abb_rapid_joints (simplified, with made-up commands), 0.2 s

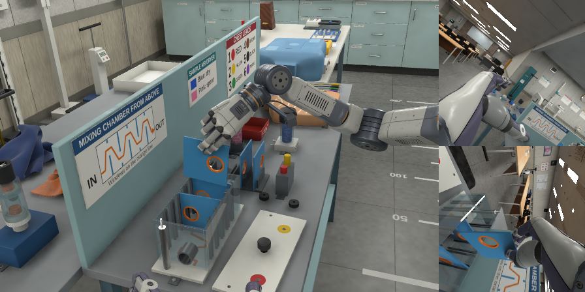R joints 41 53 -16 100 77 -64 -69, 639 -329 240, 71 -12 -69, 24 97 8, 0, tips 15 40 124, 25 53 125, 7 54 125, -10 42 56, -22 41 51. L joints 23 22 17 118 72 -56 48, 563 233 368, 35 -94 -3, -90 -32 -31, 96, tips 15 12 123, 21 -106 124, 4 -106 125, -13 -107 122, -28 -104 102. Torso joints 678. Base. Camera 501 525 674, 11 -89 -45, -99 -10 -4
T_ROB_R: MoveAbsJ [41.0,52.5,-15.8,100.0,76.6,-64.4,-69.0], v10, fine, tool0;
T_ROB_R: g_MoveTo 0.0;
T_ROB_R: Set_thumb [15.3,40.4,124.1];
T_ROB_R: Set_index [24.6,53.0,125.3];
T_ROB_R: Set_middle [6.9,54.3,125.0];
T_ROB_R: Set_ring [-10.4,42.0,55.8];
T_ROB_R: Set_little [-21.9,41.4,50.6];
T_ROB_L: MoveAbsJ [22.7,21.9,16.6,118.3,72.4,-55.5,47.9], v10, fine, tool0;
T_ROB_L: g_MoveTo 96.0;
T_ROB_L: Set_thumb [15.0,12.0,123.1];
T_ROB_L: Set_index [21.1,-105.6,124.2];
T_ROB_L: Set_middle [4.0,-106.2,125.3];
T_ROB_L: Set_ring [-12.6,-106.9,121.5];
T_ROB_L: Set_little [-28.1,-104.4,102.2];
Set_torso [678.3];
Set_base [0.0,0.0,0.0];

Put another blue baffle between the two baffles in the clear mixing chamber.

T_ROB_R: MoveAbsJ [40.2,52.4,-15.4,99.8,76.8,-63.5,-69.5], v20, fine, tool0;
T_ROB_R: Set_thumb [20.3,66.4,112.1];
T_ROB_R: Set_index [20.5,39.0,119.3];
T_ROB_R: Set_middle [5.5,42.9,118.9];
T_ROB_R: Set_ring [-10.4,43.0,55.8];
T_ROB_R: Set_little [-21.4,41.5,50.4];
Set_base [0.0,-0.1,0.0];
